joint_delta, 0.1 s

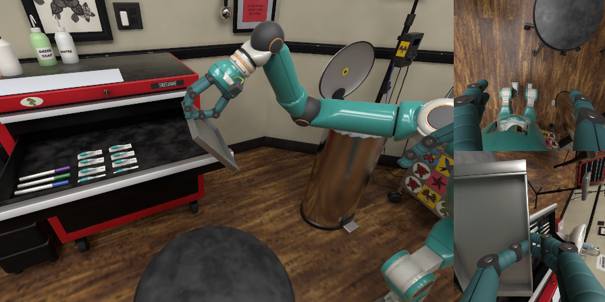R joints 81 76 12 91 52 -96 18, 678 -499 864, 72 -15 -67, 66 -11 74, 0, tips 0 -7 143, 12 7 146, -12 7 146. L joints 158 34 -69 85 -62 106 2, 433 -75 885, 0 0 -100, 0 -100 0, 126, tips 0 75 145, 12 -74 147, -12 -74 147. Torso joints 158. Camera 834 -2 1105, -37 -74 -56, -90 44 2

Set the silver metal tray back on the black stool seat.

R541473444557483459572500t500522487i500481490m500481490 L500500500501500499500500
